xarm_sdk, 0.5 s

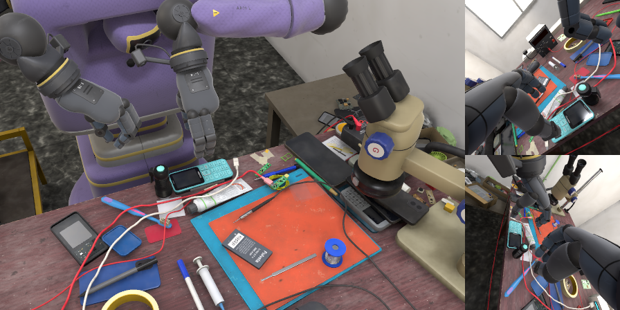R 522 -94 914, 0 0 -100, 56 83 0, 6, tips 18 32 103, 26 53 105, 7 53 105. L 526 46 872, 6 1 -100, -100 -1 -6, 64, tips 17 0 106, 26 -80 107, 7 -80 107. Camera 1108 -126 1413, -66 28 -70, 38 92 0
right.set_servo_cartesian([522.1, -93.8, 913.6, -179.8, -0.2, 145.7])
right.set_gripper_position(60)
right.move_thumb(17.6, 31.5, 103.3)
right.move_index(26.3, 53.0, 104.8)
right.move_middle(7.2, 53.0, 104.8)
left.set_servo_cartesian([526.0, 45.6, 872.0, -176.6, 0.6, -89.3])
left.set_gripper_position(660)
left.move_thumb(16.9, -0.2, 105.8)
left.move_index(26.3, -80.0, 106.9)
left.move_middle(7.2, -80.0, 106.9)

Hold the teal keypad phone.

right.set_servo_cartesian([521.5, -92.2, 912.2, -179.9, -0.2, 147.1])
right.set_gripper_position(222)
right.move_thumb(16.5, 21.1, 106.0)
right.move_index(26.3, 58.9, 106.8)
right.move_middle(7.2, 58.9, 106.8)
left.set_servo_cartesian([525.9, 41.4, 804.7, -176.4, 0.4, -89.4])
left.set_gripper_position(662)
left.move_thumb(17.1, -0.7, 105.6)
left.move_index(26.3, -80.6, 106.9)
left.move_middle(7.2, -79.8, 106.9)
